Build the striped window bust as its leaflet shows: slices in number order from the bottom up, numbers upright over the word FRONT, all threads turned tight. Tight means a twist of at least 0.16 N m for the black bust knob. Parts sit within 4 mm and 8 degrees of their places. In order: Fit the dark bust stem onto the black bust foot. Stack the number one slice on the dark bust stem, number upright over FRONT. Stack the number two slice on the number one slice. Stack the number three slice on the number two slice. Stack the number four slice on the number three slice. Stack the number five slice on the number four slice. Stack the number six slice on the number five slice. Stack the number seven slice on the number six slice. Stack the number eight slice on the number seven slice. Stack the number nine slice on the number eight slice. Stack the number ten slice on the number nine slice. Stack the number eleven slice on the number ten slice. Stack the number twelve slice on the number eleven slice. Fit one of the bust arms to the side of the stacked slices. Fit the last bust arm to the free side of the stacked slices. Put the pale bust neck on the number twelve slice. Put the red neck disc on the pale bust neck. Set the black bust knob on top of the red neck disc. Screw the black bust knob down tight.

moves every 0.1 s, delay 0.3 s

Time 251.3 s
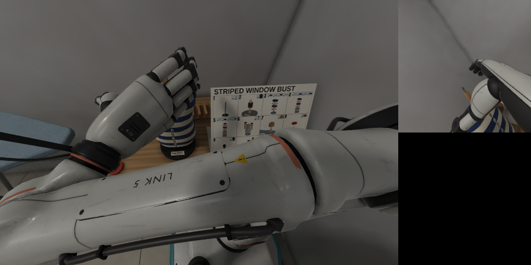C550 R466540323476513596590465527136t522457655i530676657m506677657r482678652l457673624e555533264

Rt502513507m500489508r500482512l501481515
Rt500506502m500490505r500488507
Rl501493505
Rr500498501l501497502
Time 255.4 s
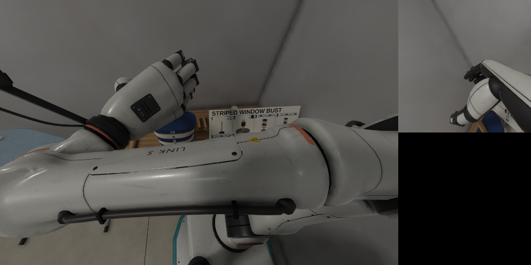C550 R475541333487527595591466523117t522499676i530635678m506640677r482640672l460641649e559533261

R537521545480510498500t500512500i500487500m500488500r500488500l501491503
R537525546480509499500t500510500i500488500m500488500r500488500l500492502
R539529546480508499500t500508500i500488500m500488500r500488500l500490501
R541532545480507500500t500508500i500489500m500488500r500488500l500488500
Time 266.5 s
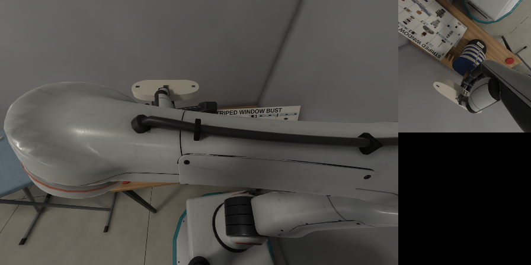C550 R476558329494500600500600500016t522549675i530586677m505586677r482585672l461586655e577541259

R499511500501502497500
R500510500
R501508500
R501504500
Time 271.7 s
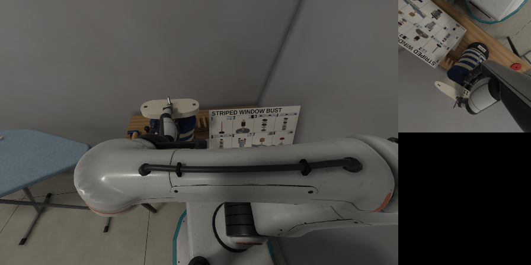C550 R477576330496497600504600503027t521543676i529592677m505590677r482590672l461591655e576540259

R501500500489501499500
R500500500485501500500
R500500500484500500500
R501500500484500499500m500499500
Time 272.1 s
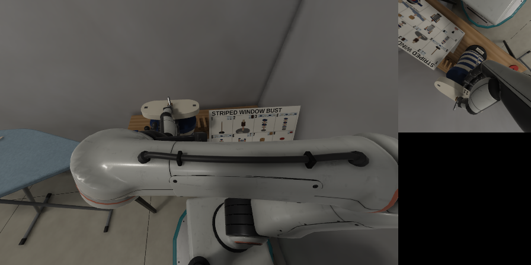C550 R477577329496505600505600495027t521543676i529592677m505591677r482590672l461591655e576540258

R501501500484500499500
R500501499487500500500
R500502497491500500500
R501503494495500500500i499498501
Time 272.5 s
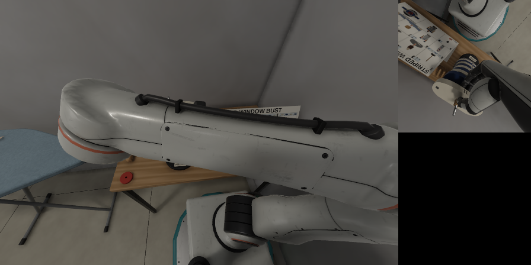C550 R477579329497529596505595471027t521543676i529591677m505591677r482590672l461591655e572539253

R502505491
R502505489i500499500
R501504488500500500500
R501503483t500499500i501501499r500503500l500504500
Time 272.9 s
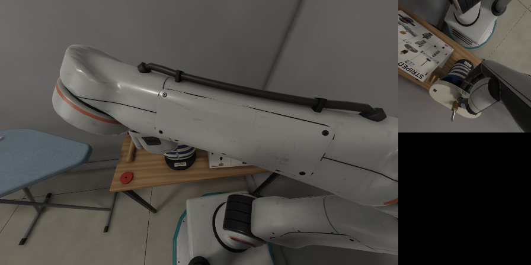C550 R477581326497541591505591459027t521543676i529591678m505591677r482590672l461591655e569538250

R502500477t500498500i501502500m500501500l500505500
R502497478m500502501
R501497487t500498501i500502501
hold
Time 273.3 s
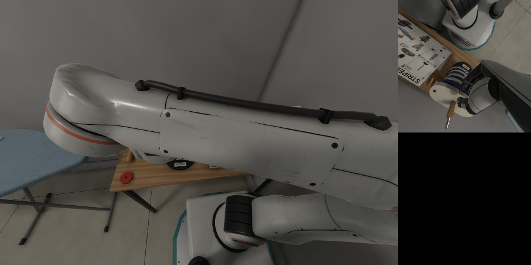C550 R477582320497541591506591460027t521543676i529590677m505591677r482592672l461594655e572539253

R500500500
hold
hold
Ri500501500
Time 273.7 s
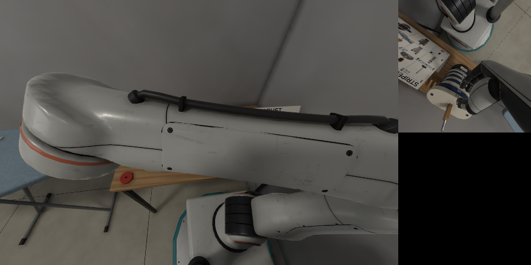C550 R477581315497541591505591459031t521540677i530593678m505592678r482593672l461596655e574540256

Rt500489502i501515501m500506501r500502501
Rt499460501i501546495m500527500r499516501l499507500
Rt499432490i500570482m500565489r499550495l495532497
Rt498427475i499568472m500577475r500569484l490560482
Rt500449473i499540478m501560471r501568473l496565468
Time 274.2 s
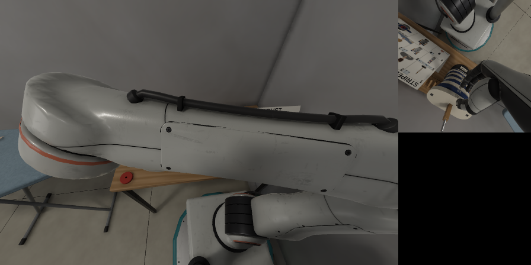C550 R477581315497541591505591459045t521533678i530603679m505597679r482595673l461596655e574539256

Ri500518487r501539479l497545467
Rt502490491i500508494l503521479
Rt501497496i500505496m500502498r500507494l502509489
R501499501500501501500t501501499i500498503m500497503r500499503l503499501
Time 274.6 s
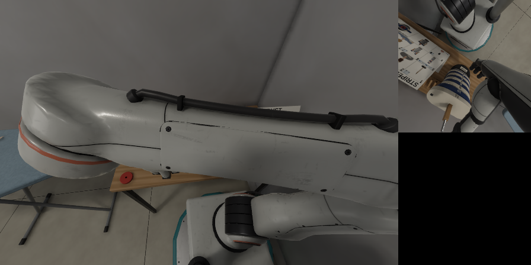C550 R477581315497541591506591459136t520453656i530679652m506680653r482674653l454666631e574539256

R500496502499503503500t500508504i500490510m500491509r500492509l504492510
R500490503498505506500t500510510i500487512m500488512r500488512l504488513
R499483504496509511500t500513512i500487512m500488512r500487512l502487512
R499476506494514516500t500511508i500488510m500488510r500487510l501489510
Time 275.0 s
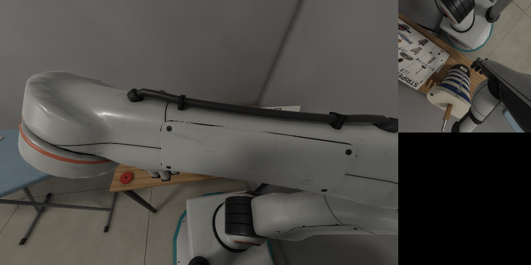C550 R477581315497541591504591459136t522449650i530682651m506683650r482682648l457675621e574539256

R498472509493516518500t500511507i500488510m500488510r500487510l500491508
R497472512494517519500i500487509m500488509r500489508l500492507
R496473514495518518500i500494504m500490507r500495504l500496503
R496475516496519517500t500502501i500495503m500495503r500496502l500496502
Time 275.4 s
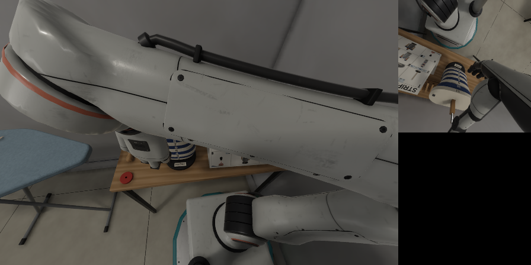C550 R477573317504548588480586454136t521464663i530665666m506667666r482665663l460660636e573539252

R495478519497520517500t500502501m500497502
R495480522497521516500t500504502r500499500l500499501
R495485527497521515500t500504503i500498501
R496489531497521514500t500505501i500496501m500498500
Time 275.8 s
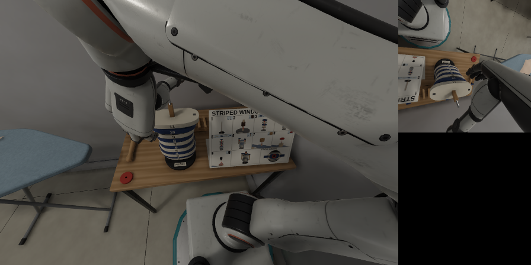C550 R475562322515557581445572459136t521471668i530656673m506656674r482657669l460653641e568538247

R498495535497522513500t500502501i500500499m499500500
R500499538498523512500t500502502i500501500
R503505542498523511500t500501502m500501500
R506509545498523510500i500501500
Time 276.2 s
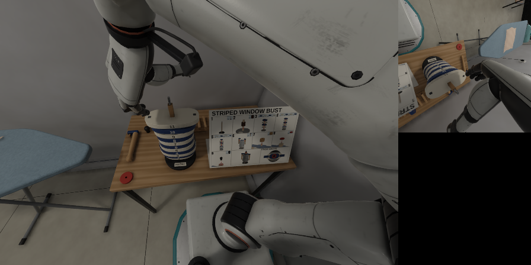C550 R474557334527567569419555478136t521477670i530652674m506654675r482656669l460653642e559535245

R510515548498524510500
R515519549498524510500
R521525550498524509500
R526528550498523508500
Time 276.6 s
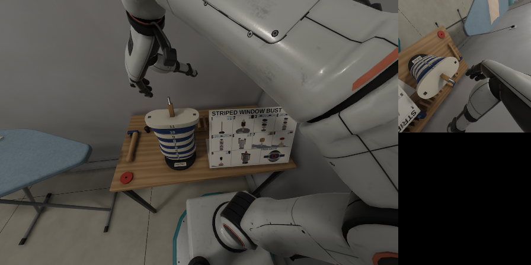C550 R476560352538576554409540508136t521478672i530655674m506655675r482656669l460653642e548532247

R531532549499524508500
R536535546499524509500
R540539542499524509500
R543541539500524508500
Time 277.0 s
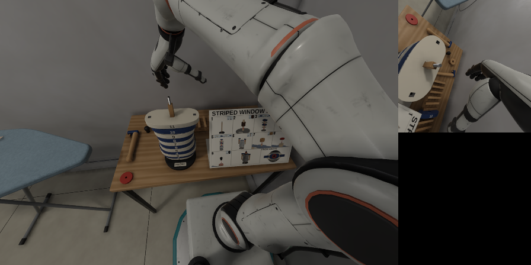C550 R486571372543584534413529540136t521478672i530655674m506655675r482656669l460653642e539531254

R545543533500524508500
R547546529499524508500
R546549522499523508500
R544552516499523508500
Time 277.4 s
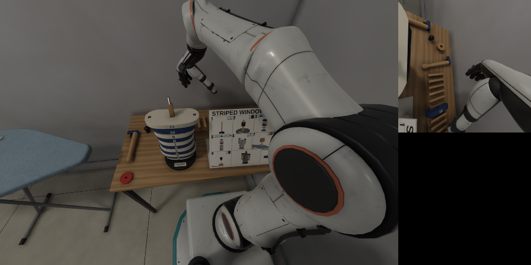C550 R503588389540590515431520570136t521478672i530655674m506655675r482656669l460653642e535530261

R540552510500523507500
R535550506500521507500
R525538502500515505500
R516524500500509502500
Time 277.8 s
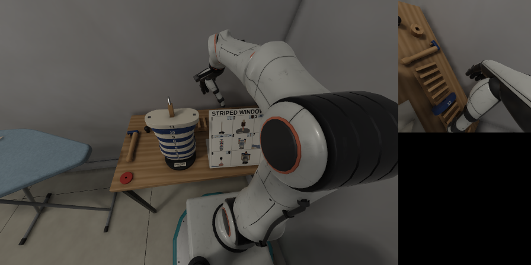C550 R522610398530595498459515590136t521478672i530655674m506655675r482656669l460653642e533531268

R507512499500504500500
hold
hold
R500500499
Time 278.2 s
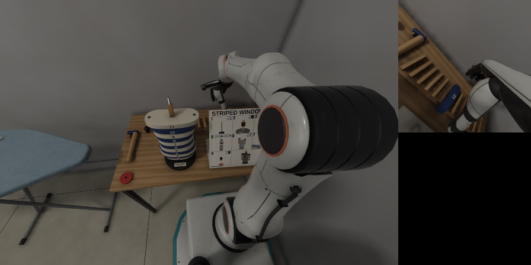C550 R531624399522597491477514596136t521478672i530655674m506655675r482656669l460653642e534531273

hold
hold
hold
hold
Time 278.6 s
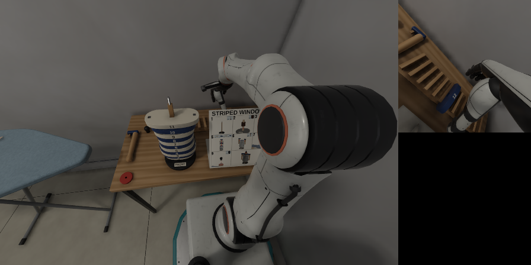C550 R531625399522597491478514597136t521478672i530655674m506655675r482656669l460653642e534531273

R500499498
hold
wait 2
R500509498
R501519496501501500500
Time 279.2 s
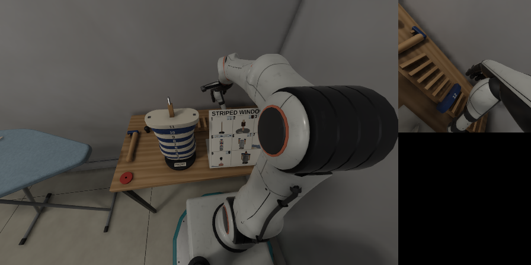C550 R531625398522597492477514596136t521478672i530655674m506655675r482656669l460653642e534531273

R501532495501501499500
R501539496
R501541497
R501536498
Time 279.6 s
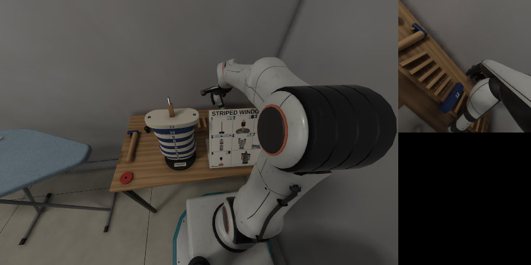C550 R531631398523597492478513597136t521478672i530655674m506655675r482656669l460653642e534531273

R500525499
R500515499
R500506499
hold
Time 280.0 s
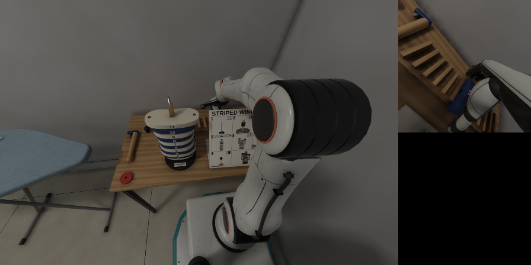C550 R532647397523597492479513597136t521478672i530655674m506655675r482656669l460653642e534532278

hold
hold
R500499504t500506503i500493503m500494503r500494503l500492505
R500499508t500511504i500488504m500489503r500489504l501488507
R499500511t500513504i500488504m500488503r500488503l501489506
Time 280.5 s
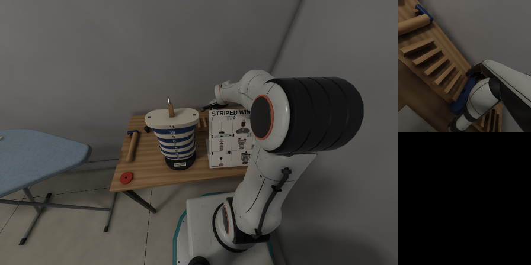C550 R532650397523597492478513597136t521478672i530655674m506655675r482656669l460653642e533532280

R499499512t500511502i500492502m500490501r500490501
R499499511t500495498i500493500m500495500r500495500
R499499509i500498500m500501499r500495500
R500499505t500504501i500496501m500498500r500496500l500498501
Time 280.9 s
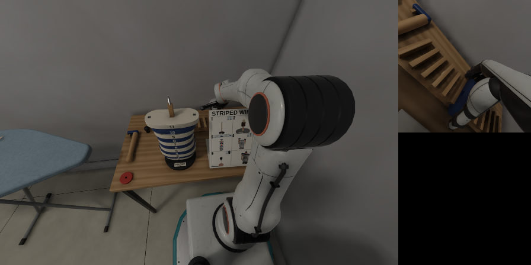C550 R531650400523597492478513597136t521487676i530644677m506645678r482646673l461642649e533533283

R500499502t500529506i500486502m500490500r500498500l500499501
Rt500533506i500481501m500486500r500491500l500492504
Rt500523504i500487500m500486500l500493503
Rt501518503m500483501
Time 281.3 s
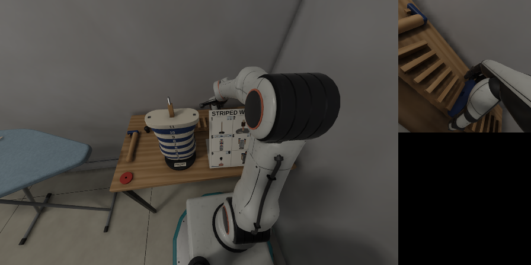C550 R531650404523597492478513597134t521485675i530638678m506642678r482638673l461639650e533534286

Rt500514503i500501500m501486501
Rt500510502i500504500m501487501
Rt500509502i500505500
Rt500512502i500502500m500485501
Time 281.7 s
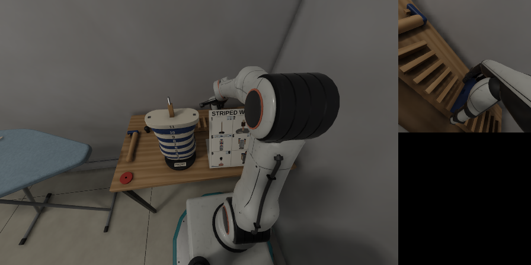C550 R531650404523597492478513597115t521496678i529620679m505643677r482630673l461632653e533534287

Rt500517503i500498500m500484501
Rt500519503i500512499r500509500l500508497
Ri500514498r499514498l499511495
Ri501514498m501484500r498514498l498507497
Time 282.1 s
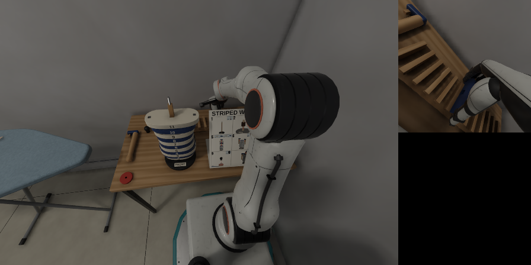C550 R531650404523597492478513597118t521493678i530624679m505642678r482629673l461632653e533534287

Ri501514497r498514497l495504498
Ri501514496r498514496l495504498
Ri501514496r499514496
Ri501512496r499514495l498505497
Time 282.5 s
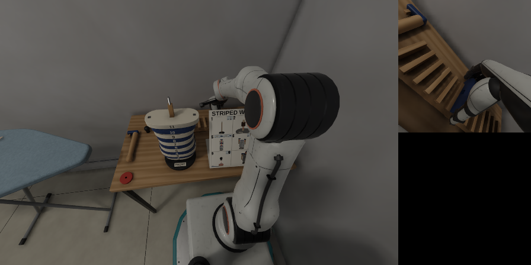C550 R531650404523597492478513597125t521495678i530639677m505642678r481644671l459641649e533534287

Rr499514495l499505497
Ri501506497r499513494l499505497
Ri500505498r499513493l498506496
hold
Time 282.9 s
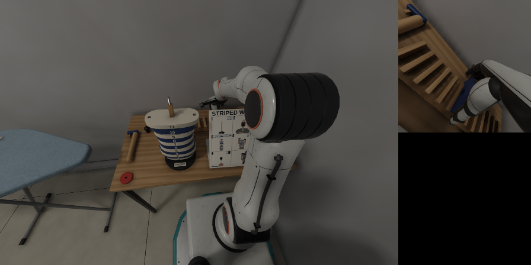C550 R531650404523597492478513597134t521495678i531657672m505642678r479663665l455647646e533534287

hold
R501496499
R501491498
R500487499
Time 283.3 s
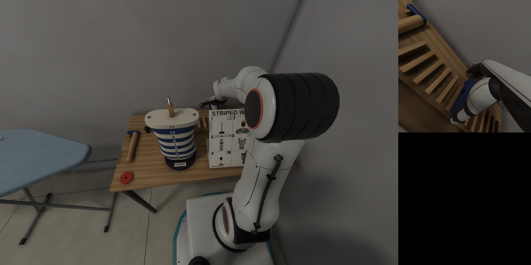C550 R531650404523597492478513597136t521495678i532663670m505642678r478678658l453653642e533534287

R500487499
R500490499500500499500
hold
hold
